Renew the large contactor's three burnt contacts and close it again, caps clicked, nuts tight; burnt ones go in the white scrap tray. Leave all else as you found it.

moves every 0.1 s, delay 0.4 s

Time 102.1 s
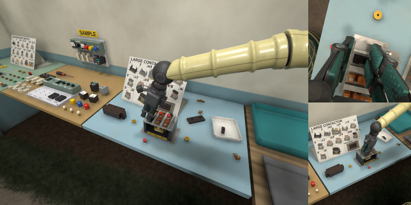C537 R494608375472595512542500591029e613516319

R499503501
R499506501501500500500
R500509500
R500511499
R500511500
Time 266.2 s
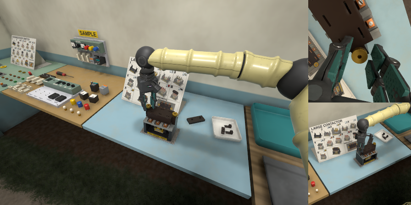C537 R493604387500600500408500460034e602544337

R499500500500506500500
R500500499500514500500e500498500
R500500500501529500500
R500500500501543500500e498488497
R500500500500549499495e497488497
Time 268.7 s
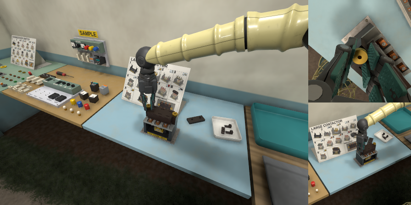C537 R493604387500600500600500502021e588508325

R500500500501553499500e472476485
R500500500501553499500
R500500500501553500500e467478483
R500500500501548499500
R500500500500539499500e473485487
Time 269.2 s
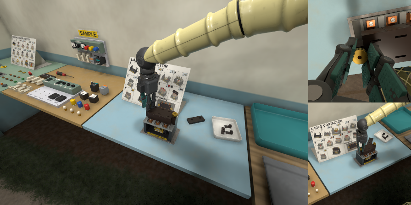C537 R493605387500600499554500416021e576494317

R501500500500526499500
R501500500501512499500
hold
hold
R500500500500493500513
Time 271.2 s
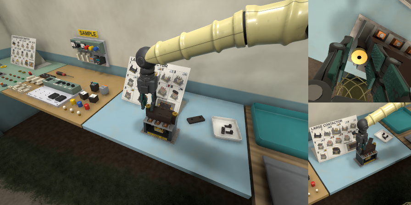C537 R493604387500600500599500485034e587505323

R500501500500447500500e511524509
R500501500500447500500
R499500499500447500500e508520507
R499500499500447500500e507523508
R500501500499447500500
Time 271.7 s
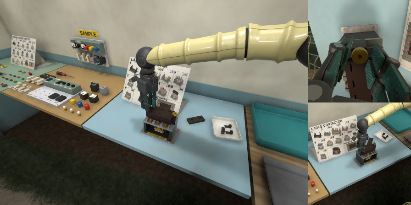C537 R493604387500600499564500577034e595519329

R500500501499449500500e504518506
R499499500500450500500e505517505
R500500499500449500500e504517505
R500500499500449500500e504518505
R500501500500450500500
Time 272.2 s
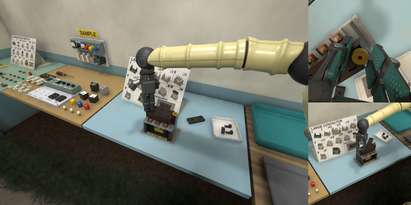C537 R493604387500600499469501595034e599530333

R499500500499450500500e502514504
R499500500499449500500e501517505
R499500500500455500500
R500500500500462500500e502510502
R500499499500475500500
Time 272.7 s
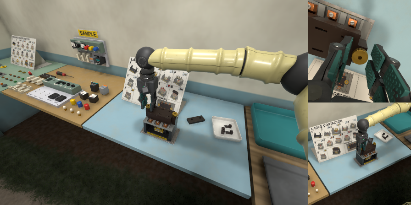C537 R493604387500600500404500527034e602539335

R500501500500490500500
R500501500
hold
R499499499500501500483
R499500500500504500500
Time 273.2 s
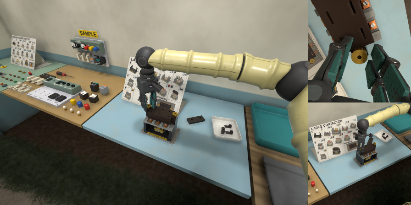C537 R493604387500600500411500453034e603546337

R500500500500509500500
R500500500500523500500e499496499
R500499500500539500500
R500499500501548500500e498487497
R500499500501550499500e498487497
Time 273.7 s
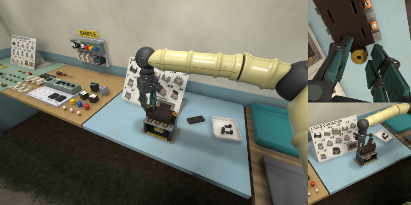C537 R493604387500600500411500454034e603545337

R500499500500551500500
R500499500500551500495e496484496
R500499500501551499500e496485496
R500499500501551499500
R500499500501551499500e495482495
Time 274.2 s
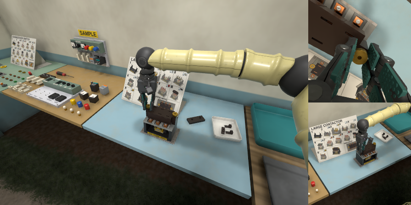C537 R493604387500600500403500524021e602540336

R500499500501551499500
R500499500500551500500e494481494
R500499500501552500500e494482494
R500499500501552500500
R500499500501552499500e490478492
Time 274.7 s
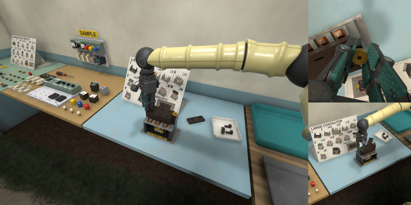C537 R493605387500600500466500594021e600531333

R500499500501553499500
R500499500501554500500e488476491
R500499500501554499500
R500499500501554499500e485476490
R500499500501553499500
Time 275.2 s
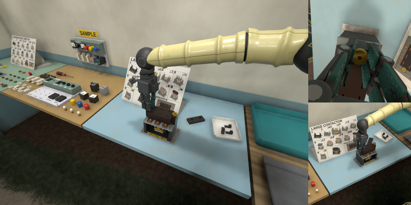C537 R493605387500600499560500580021e596520330

R500499500500553499500e481475488
R500499500501554499500
R500499500501554499500e477474487
R500499500501553499500
R500499500501553499500e473475486
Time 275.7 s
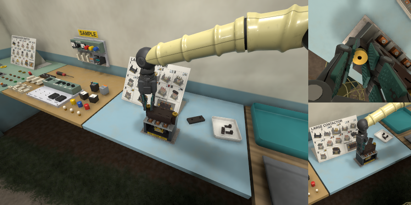C537 R493605387500600499599500489021e588507324

R500499500501553499500
R500499500501553500500e468477484
R500499500501552500500
R500499500501543499500e471483486
R500499500501532499500
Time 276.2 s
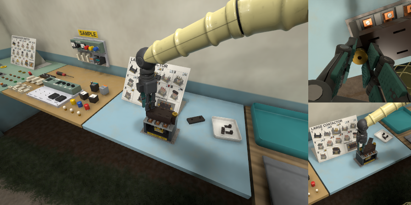C537 R493605387500600499542499409021e576494318

R500499500500517499500
hold
hold
R500499500501494500513
R500499500500486500500
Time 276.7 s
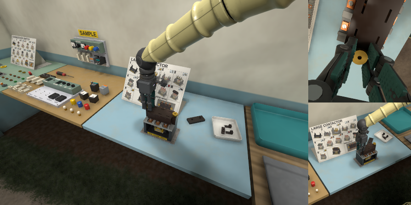C537 R493605387500600499458499409021e561484310

R500499500500470500500e521511510
R500500500500454500500
R501501500499448500500e533522517
R500500500499447500500e533525517
R500500500500447500500e529525515
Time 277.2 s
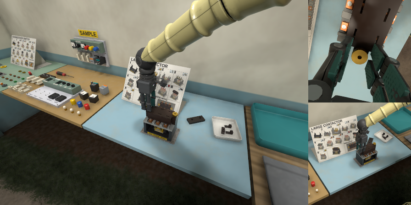C537 R493605387500600500463500407034e561484310

R500500500500447500500e526525514
R499500500499447500500e523525514
R500500500499447500500e521525514
R499501499500447500500e520525513
R500500499500447500500e518525512
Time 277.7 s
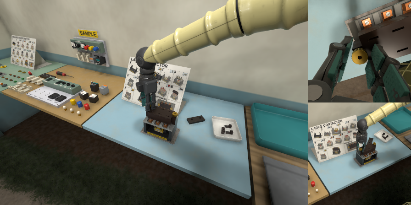C537 R494605387500600500556500417034e578496318

R500500500499447500500
R500500500499448500500e513524510
R499501499500448500500e513525510
R499501500500447500500e511524509
R500500500500446500500e510522508
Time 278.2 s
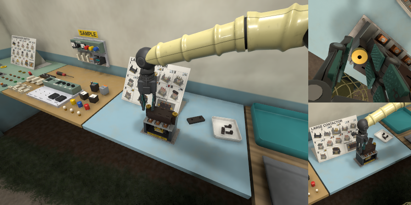C537 R493605386500600500600500505034e590510326

R500500499499447500500e509521507
R500500499499448500500e507520507
R499500500500449500500e506519507
R499500500500449500500e505518506
R500500500500449500500e505517505
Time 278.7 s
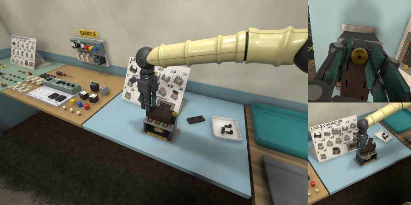C537 R493604387500600500548500587034e597522330

R500500500500449500500e505518505
R500500500499450500500
R499500500499450500500e502516505
R499500499500449500500e503517505
R500500499500449500500e503516504
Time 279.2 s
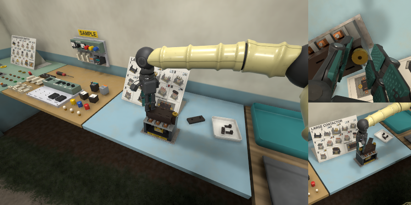C537 R493604387500600500453500588034e600533334

R500500500500449500500
R499500500499454500500e502513503
R500500500499462500500
R500501500500474500500e500507502
R500500499500489500500
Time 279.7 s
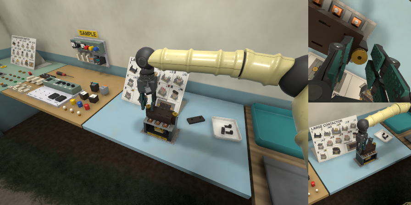C537 R493604386500600500401500511034e602542336

R499500499
hold
hold
R500500500500506500483
R500500500501514500500
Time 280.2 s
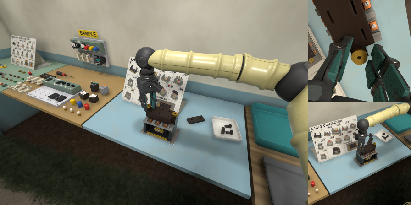C537 R493604386500600499412500453034e603546337

R500500500501529500500e500493498
R500499499500544500500e499491498
R500499499500550500500e498488497
R500499499501550500495
R500499499501550500500e497485496
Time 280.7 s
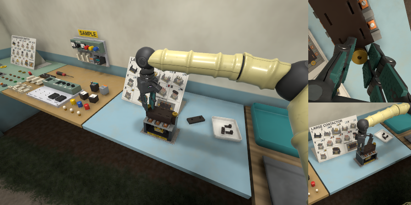C537 R493604387500600500407500463022e603545337

R500499500500551499500
R500499500500551500500e495483496
R500499500500551499500e496485496
R500499500500551499500
R500499500501551499500e494481494
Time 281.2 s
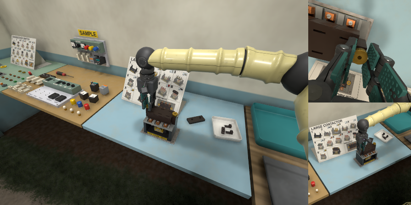C537 R493604387500600500414500550021e602538335

R500499499501552499500
R500499500501553500500e493479493
R500499499501553500500e493481494
R500499500501553499500
R500499500501553499500e489477492
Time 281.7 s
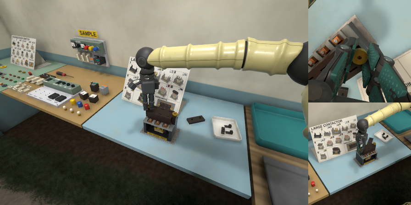C537 R493605387500600499493501600021e599529333

R500499500501553499500
R500499500501554500500e486476490
R500499500501553499500
R500499500500553499500e483475489
R500499500501553499500e483476489
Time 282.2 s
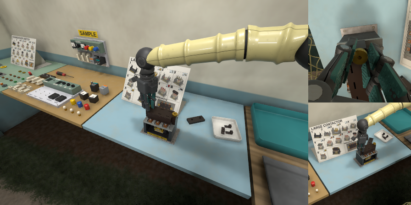C537 R493605387500600500581500558021e594518329

R500499500501553499500
R500499500501553500500e477474487
R500499500501554499500
R500499500500553499500e473476486
R500499500500553499500
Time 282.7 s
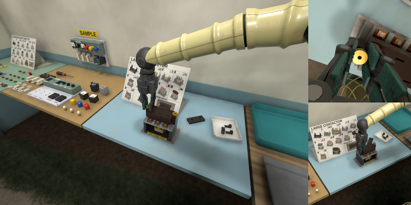C537 R493605387500600500592500460021e586505323

R500499500501553499500e469477484
R500499500501548499500
R500499500501539499500e465479483
R500499500501526499500e466482484
R500498500501512499500
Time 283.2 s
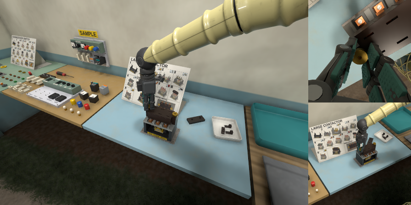C537 R493605387500600499514499401021e572491316

hold
hold
R500498500500494500513
R500498500500485500500
R500499500500469500500
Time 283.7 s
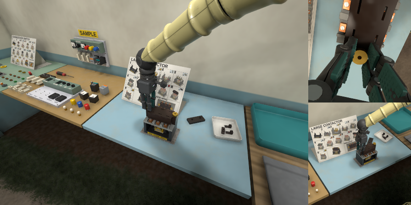C537 R494605387500600499454500411021e558483309

R500499500500454500500e530516514
R500499500500448500500
R500499500499446500500e534523517
R500499500499446500500
R501501500499448500500e530526515
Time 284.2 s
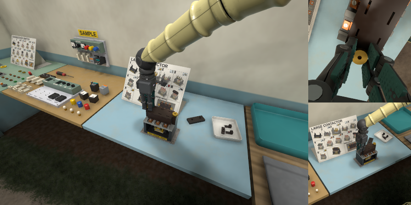C537 R493605387500600499478500403021e562485310

R500501499499447500500
R499501500499447500500e525526514
R499500500499447500500
R500501500499447500500e520526512
R500500500499447500500
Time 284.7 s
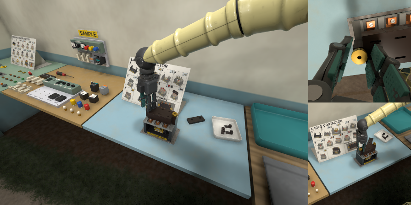C537 R494605387501600500571499429034e579497319

R500500499500447500500e516524510
R500500499500446500500
R500501500499447500500e513525510
R499501500499448500500
R499501500500447500500e510523508
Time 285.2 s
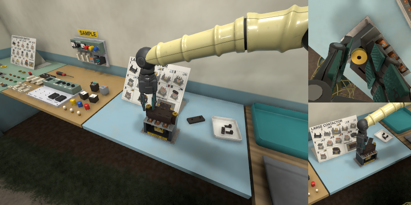C537 R493605387501600499597500524034e590510326

R499499499500447500500
R500500499499447500500e508521507
R500500500499447500500e506522508
R500501501500449500500e506520506
R500500500500450500500
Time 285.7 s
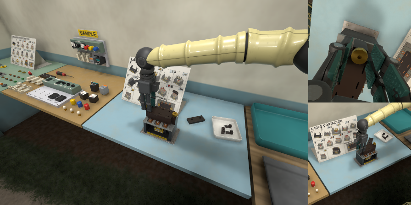C537 R493605387500600500530500595034e597523331

R500500499499449500500e504517505
R499500499499450500500e505518505
R499501500500449500500e504518505
R500500500500449500500
R500500499500450500500e502514504
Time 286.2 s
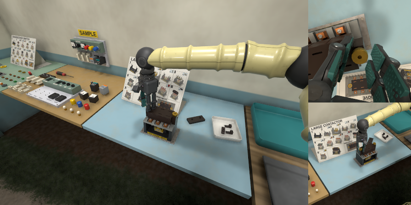C537 R493605387500600500436500577034e600533334

R500500500500455500500
R499500500499462500500e500511503
R499500500499475500500
R499500500500490500500
hold
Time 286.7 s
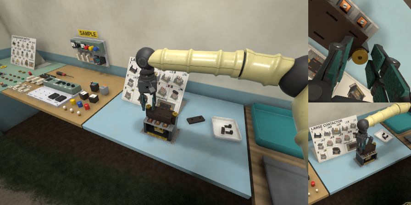C537 R494605387500600500400500491034e603542336

hold
R500500500500501500479
R500500500500506500500
R500500499500514500500e499498500
R500500499500529500500
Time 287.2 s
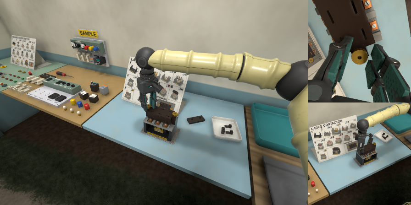C537 R493605387500600500412500453034e603545337

R500499499500544500500e497489498
R500499499501550499500e498488497
R500499499501551499500
R500499499500551499500e496483496
R500499500500551499500
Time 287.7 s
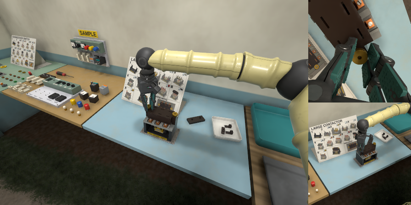C537 R493605387500600499403500476021e602543337

R500499500501550499500e496483495
R500499499501550499500
R500500500501551500500e495481494
R500500500501552500500e494482495
R500500500501552499500e493481494
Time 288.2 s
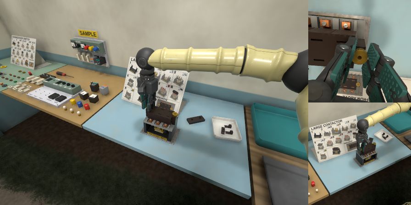C537 R493605387500600499425500567021e601535335

R500500500500550500500
R500500500500536500500e495486495
R500500500500524500500
R500500500500519500500
R500500500500517500500e497494498
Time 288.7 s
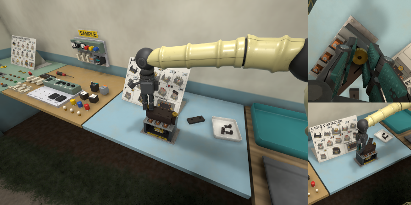C537 R493605387501600500513500599021e598526332

R500500500500517500500
R500500500500518500500e497494497
R500500500500521500500
R500500500501523500490e496491497
R500500500501524500500
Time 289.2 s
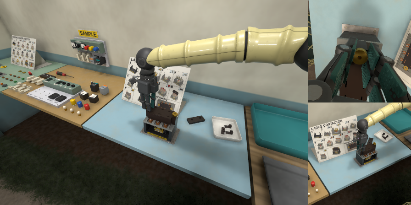C537 R493605387500600499558500581021e595520330

R500500500501524500500
R500500500500519500500e495492496
R500500500501512500500
R500500500500509500500
R500500500500509500500
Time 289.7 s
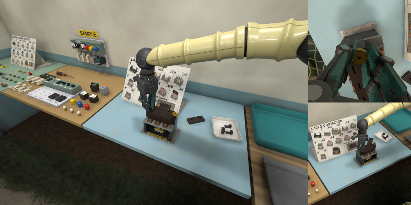C537 R493605387500600499585500552021e593516328

R500500500500509500500e499497499
R500500500500510500500
R500500500500515500500
R500500500500522500500e494491496
R500500500500525499500
